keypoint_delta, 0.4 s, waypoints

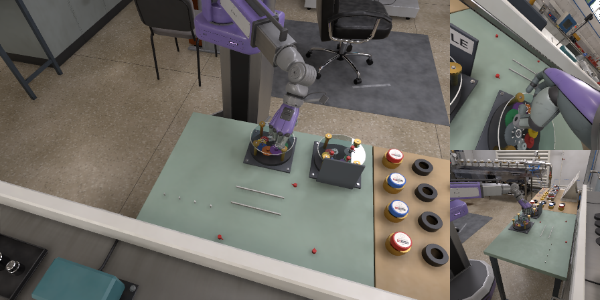R 174 753 641, 0 100 0, -50 0 -87, 13, tips 17 25 104, 17 70 106, 6 36 87, -8 32 78, -18 32 70. Base. Camera 852, -3 77 63, 100 4 0

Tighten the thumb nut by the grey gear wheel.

R509500531476501507526501492t500499500i500500500m500500500r500500499l500500500 B500500500
